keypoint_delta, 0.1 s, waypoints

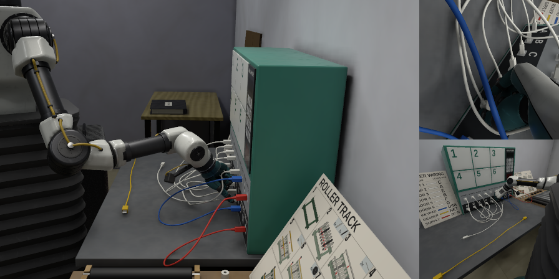R 72 517 1134, 66 74 -14, -3 22 98, 1, tips 15 35 125, 16 59 126, 6 44 74, -10 40 66, -21 39 59. Base. Camera 1386, 1 28 96, 100 -2 0

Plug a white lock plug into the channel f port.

R502500499501499505500498496t504536483i507465482m500500495r500500495l501500496 B500500500
